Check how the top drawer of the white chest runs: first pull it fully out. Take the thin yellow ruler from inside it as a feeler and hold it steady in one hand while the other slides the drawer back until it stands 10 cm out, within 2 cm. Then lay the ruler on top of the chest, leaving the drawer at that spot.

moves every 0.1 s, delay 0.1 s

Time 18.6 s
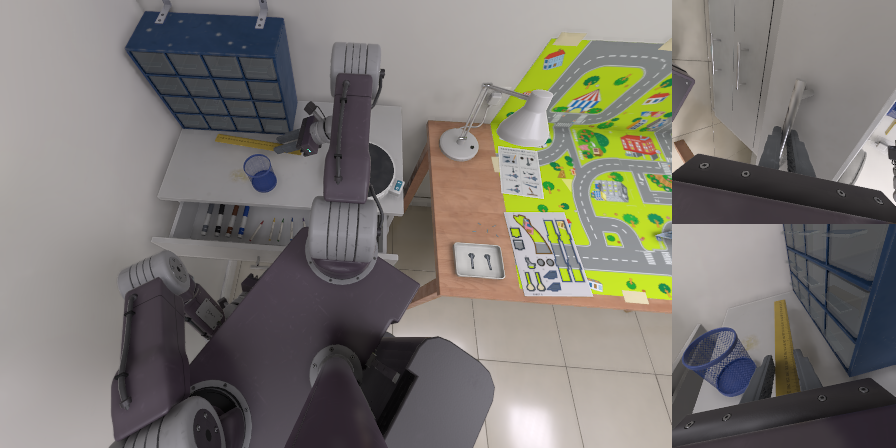C567 R449682396414550513515500599031e505589363 L448725309535555576504418557011e412629277

L502499530
L501499523
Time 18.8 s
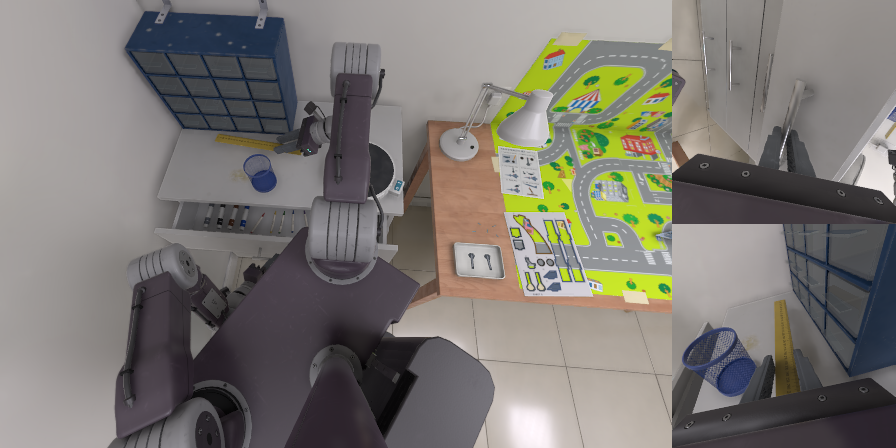C567 R449682396414550513515500599031e505589363 L449725317536555575504418558011e418626281

L501499516
hold
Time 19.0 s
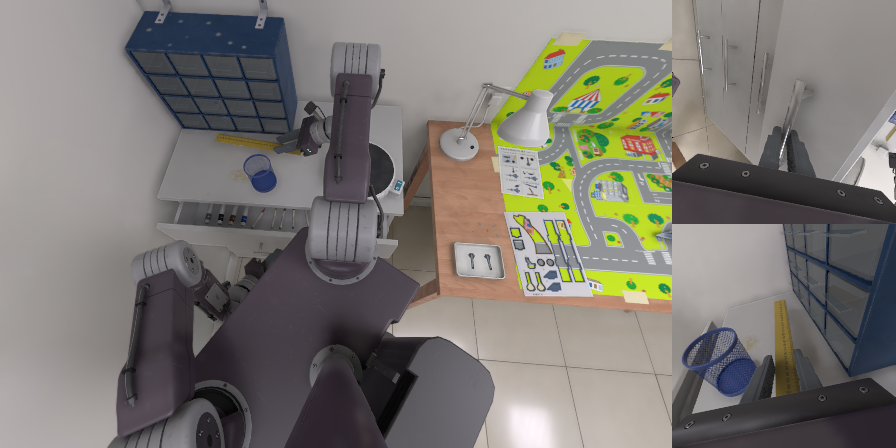C567 R449682396414550513515500599031e505589363 L449725319536555575504419558011e418626282

hold
hold
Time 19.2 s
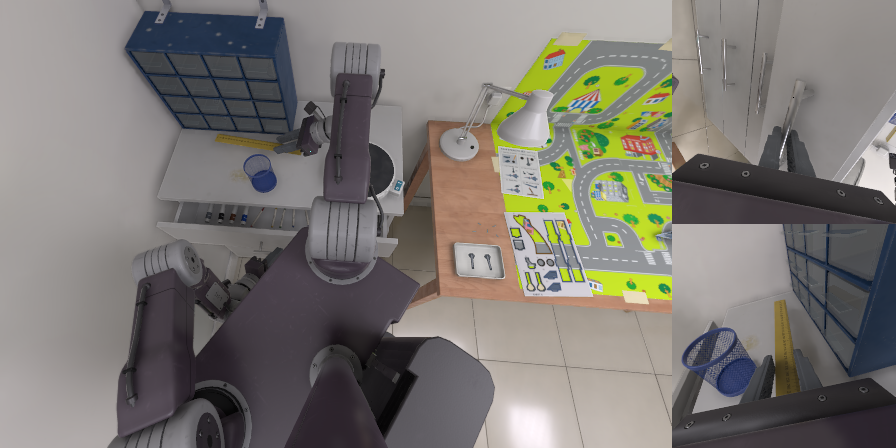C567 R449682396414550513515500599031e505589363 L449725319536555575504419558011e419626282

hold
L500500500500500500500
